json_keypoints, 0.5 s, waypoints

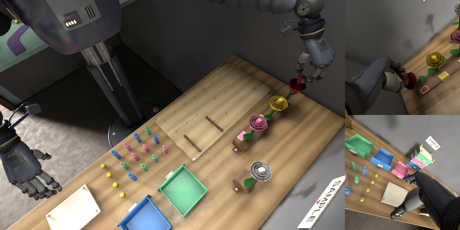R 430 -310 214, 0 0 -100, 100 0 0, 96, tips 15 -12 123, 21 106 124, 4 106 125, -13 107 122, -28 104 102. L 615 547 221, 0 -1 -100, -100 0 0, 9, tips 15 -34 124, 24 -58 125, 6 -59 125, -10 -43 56, -22 -42 51. Base. Camera 772 -32 742, -48 21 -85, 54 84 -10
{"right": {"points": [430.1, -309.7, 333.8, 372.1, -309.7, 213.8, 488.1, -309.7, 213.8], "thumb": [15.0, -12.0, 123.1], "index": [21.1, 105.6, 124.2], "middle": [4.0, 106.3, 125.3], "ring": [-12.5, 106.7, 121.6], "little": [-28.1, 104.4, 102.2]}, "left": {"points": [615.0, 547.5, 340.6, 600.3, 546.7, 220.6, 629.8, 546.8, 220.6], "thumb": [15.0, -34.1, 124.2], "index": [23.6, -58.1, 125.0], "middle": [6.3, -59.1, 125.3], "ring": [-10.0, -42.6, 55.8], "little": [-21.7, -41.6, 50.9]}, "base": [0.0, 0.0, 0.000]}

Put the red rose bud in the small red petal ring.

{"right": {"points": [430.3, -309.9, 333.7, 372.3, -309.9, 213.7, 488.3, -309.9, 213.7]}, "left": {"points": [613.8, 548.0, 324.5, 603.9, 547.3, 204.5, 623.9, 547.3, 204.5], "thumb": [15.3, -44.7, 121.2], "index": [22.6, -53.2, 123.3], "middle": [6.1, -54.1, 123.2], "ring": [-10.2, -42.8, 55.5], "little": [-21.3, -41.6, 50.9]}}
